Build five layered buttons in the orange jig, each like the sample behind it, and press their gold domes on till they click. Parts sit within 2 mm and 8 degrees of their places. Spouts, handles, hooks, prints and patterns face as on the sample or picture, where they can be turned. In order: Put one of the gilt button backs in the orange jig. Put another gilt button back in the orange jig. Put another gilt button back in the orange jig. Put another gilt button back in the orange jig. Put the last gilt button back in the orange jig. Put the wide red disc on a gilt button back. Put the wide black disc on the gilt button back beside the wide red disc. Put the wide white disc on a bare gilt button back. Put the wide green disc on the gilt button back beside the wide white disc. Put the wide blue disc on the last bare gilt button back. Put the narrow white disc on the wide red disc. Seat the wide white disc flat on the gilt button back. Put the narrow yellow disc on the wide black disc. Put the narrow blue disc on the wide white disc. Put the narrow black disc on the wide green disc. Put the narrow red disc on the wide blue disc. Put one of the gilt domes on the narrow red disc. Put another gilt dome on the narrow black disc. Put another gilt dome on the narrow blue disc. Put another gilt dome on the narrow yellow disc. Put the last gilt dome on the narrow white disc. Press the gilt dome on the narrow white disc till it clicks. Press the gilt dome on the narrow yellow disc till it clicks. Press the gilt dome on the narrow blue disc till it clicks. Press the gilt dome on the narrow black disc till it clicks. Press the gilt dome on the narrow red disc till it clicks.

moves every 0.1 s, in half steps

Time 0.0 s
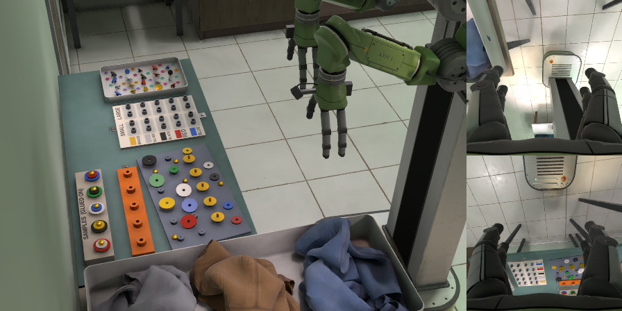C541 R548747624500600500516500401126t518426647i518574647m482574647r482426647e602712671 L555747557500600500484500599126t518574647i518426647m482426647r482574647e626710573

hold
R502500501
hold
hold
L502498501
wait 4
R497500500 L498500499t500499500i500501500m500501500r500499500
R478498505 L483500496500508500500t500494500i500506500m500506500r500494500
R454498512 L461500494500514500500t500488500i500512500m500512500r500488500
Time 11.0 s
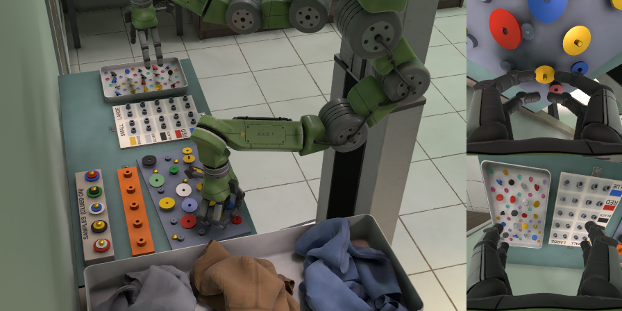C541 R439758666500600500538500408126t518426647i518574647m482574647r482426647e510718650 L496794531511599493552500585025t518521631i518480631m482487628r482513628e564738552

L498474499502502501500t500495498i500507497m500501500r500499500
L485474493502516501500
L467476484500530500500t500494497i500508496m500503499r500497499
L446478475500538500500
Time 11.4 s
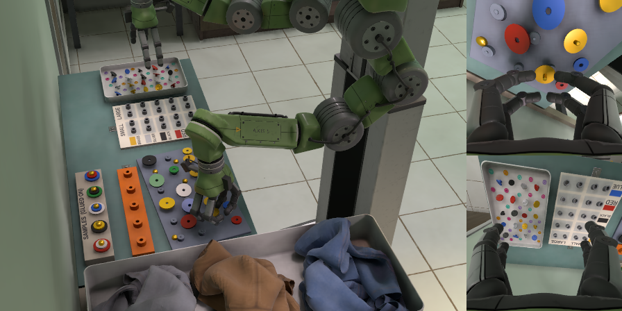C541 R439758666500600500538500408126t518426647i518574647m482574647r482426647e510718650 L491789529509599493564500577025t518521631i518480631m482488628r482511628e561737552

Re500498500 L431480468502538501500e433504482
L425484465500538503500
L424488464499540502500
L425492465499540502500
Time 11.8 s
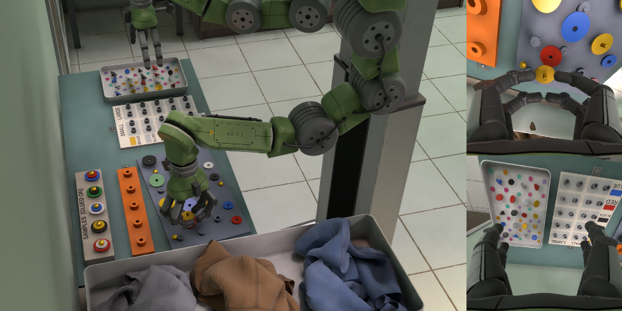C541 R438758666500600500538500408126t518426647i518574647m482574647r482426647e510717650 L475786522507599491583499556025t518521631i518480631m482490627r482510627e546737548

L425492465499538502500t500495497m500499500r500501500
L430496469499538502500t500496498i500507497m500498501r500502501
L436498471499538502500
L452500477499534502500
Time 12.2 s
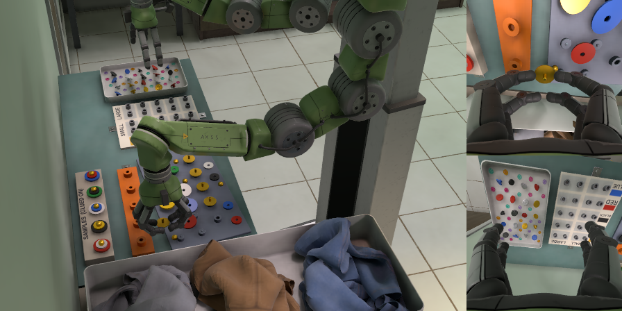C541 R438758666500600500538500408126t518426647i518574647m482574647r482426647e511717650 L462786516505599489594499535025t518521631i518480631m482488628r482511628e532734543

L468500485499526502500
L485500493499514502500t500495498
hold
hold
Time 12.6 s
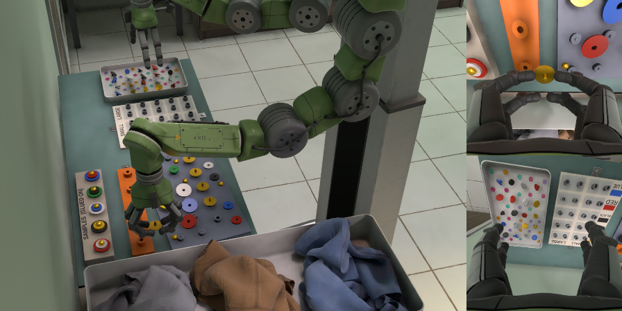C541 R439758666500600500538500408126t518426647i518574647m482574647r482426647e511717650 L457786514503599489597500523025t518521631i518480631m482488628r482512628e529734542

L504500501499500502500
L503500500
hold
hold
hold
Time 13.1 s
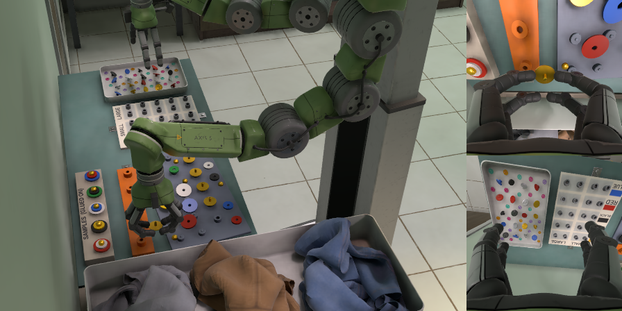C541 R438758666500600500538500408126t518426647i518574647m482574647r482426647e511717650 L457786514503599488597500523025t518521631i518480631m482488628r482512628e529734542

L483504492503500500500
L466510485504500498500
L461512481507500498500
L470512486507500498500
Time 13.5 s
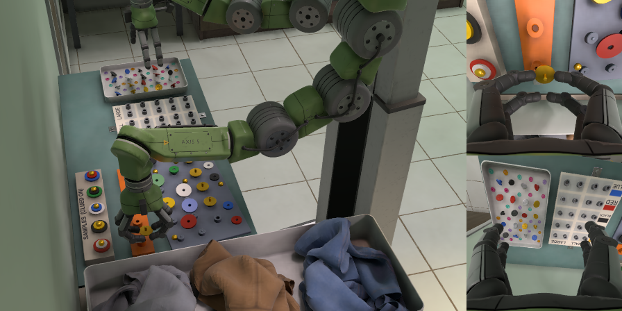C541 R438758666500600500538500408126t518426647i518574647m482574647r482426647e511717650 L451788512505600492597498523025t518521631i518480631m482488628r482512628e523731540

L480512489506500499500
L489510494504500498500
L497510497503500500500
L500512500
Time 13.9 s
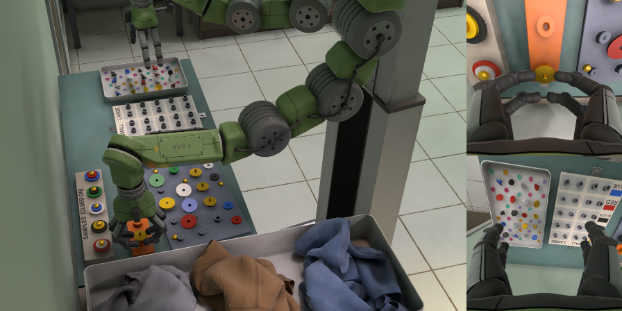C541 R439758666500600500538500408126t518426647i518574647m482574647r482426647e511717650 L448791511506600494597496523025t518521631i518480631m482488628r482512628e518729537

L503514500
L503512500t500496498i500506498
L503508500t500499499i500502499
L503504500t500501500i500499500
